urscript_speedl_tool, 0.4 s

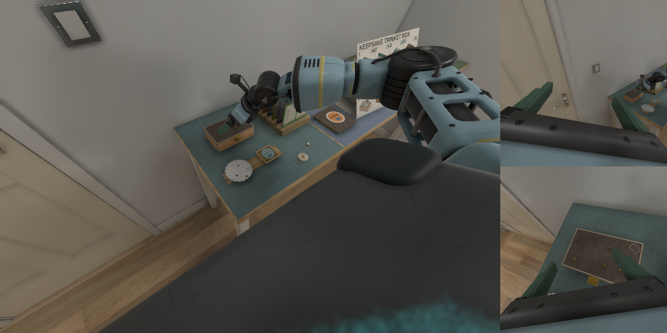R -78 417 523, -61 75 28, 41 0 91, 103. L -492 -17 -121, -9 7 99, 92 39 6, 110. Base. Head -34 53. Camera 534, 0 80 61, 100 0 0

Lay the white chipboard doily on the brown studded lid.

speedl(in_tool([-0.056, -0.104, -0.057, -0.42, -0.02, 0.45]), a=5) # right
rq_move(10) # right
speedl(in_tool([0.000, 0.000, 0.000, 0.00, 0.00, 0.00]), a=5) # left
rq_move(0) # left
set_base([0.000, 0.000, 0.000])
set_head([0.00, 0.00])
